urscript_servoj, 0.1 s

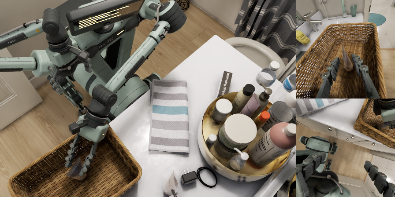R joints 22 124 44 130 149 -105 50, 230 -246 171, 21 -9 -97, 9 -99 11, 116. L joints 130 -16 -102 75 -61 31 18, 446 -417 118, 23 -75 -62, -96 -28 -1, 42. Torso joints 230. Camera 760 -420 1016, -33 32 -89, 69 72 1
servoj([0.3886, 2.1646, 0.7659, 2.2652, 2.5961, -1.8303, 0.8782]) # right
rq_move(0) # right
servoj([2.2727, -0.2753, -1.7743, 1.3038, -1.0619, 0.5400, 0.3158]) # left
rq_move(164) # left
set_torso([0.230])

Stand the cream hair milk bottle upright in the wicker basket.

servoj([2.2861, -0.2512, -1.7574, 1.3180, -1.0538, 0.5587, 0.3108]) # left
